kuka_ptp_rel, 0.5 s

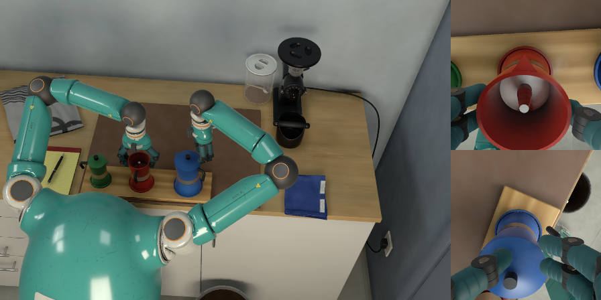R joints 136 82 -75 118 -59 100 31, 400 -203 206, 1 0 -100, -79 -61 -1, 23, tips 0 -21 145, 12 19 146, -12 20 146. L joints 133 45 -73 114 -67 90 15, 360 -5 136, 0 0 -100, 10 -100 0, 62, tips 0 39 145, 12 -40 146, -12 -39 146. Torso joints 381. Base. Camera -628 -481 1551, 61 12 -78, 24 -97 4

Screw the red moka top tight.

R: PTP_REL {A1 -0.03, A2 0.01, A3 -0.01, A4 -0.04, A5 -0.02, A6 0.00, A7 -0.05}
R: GRIP(23.2)
L: PTP_REL {A1 -5.48, A2 -1.85, A3 6.50, A4 0.08, A5 -3.14, A6 5.26, A7 -45.42}
L: GRIP(47.2)
